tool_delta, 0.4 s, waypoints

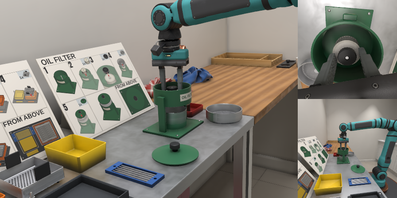R 59 259 1046, 1 100 0, -95 1 32, 43. Camera 401, -2 27 96, 100 6 0

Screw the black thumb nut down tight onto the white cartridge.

R500500500500499381500
